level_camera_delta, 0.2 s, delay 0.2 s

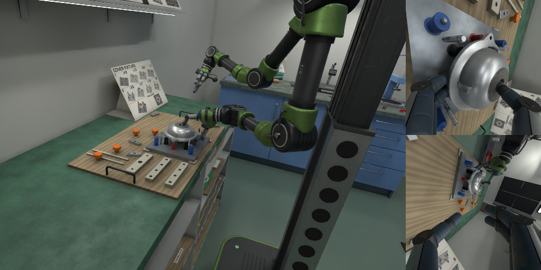R 8 341 1357, -27 43 -86, 23 -84 -49, 40, tips 0 -30 146, 12 28 147, -12 28 147. L -7 474 1045, -65 75 13, -72 -66 20, 51, tips 0 39 145, 12 -30 145, -12 -30 146. Base. Camera 560, 5 41 91, 99 -12 0

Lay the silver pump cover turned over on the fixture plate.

R500500500500500500501t500500500i500500500m500500500 L501505500500500501485t500477495i500519495m500518497 B500500500
